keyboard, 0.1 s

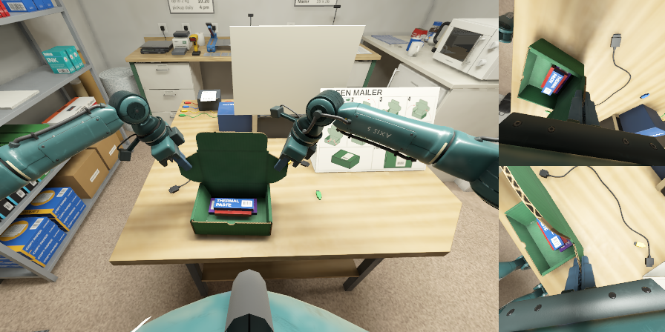R 84 398 432, -34 92 17, 36 -4 93, 2. L -177 399 435, 34 93 17, -36 -4 93, 2. Base. Head 0 43. Camera 560, 0 68 73, 100 0 0

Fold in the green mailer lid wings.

R> a3 s5 i1 e8 x2 L> d3 f1 s4 i1 q8 l1 x2
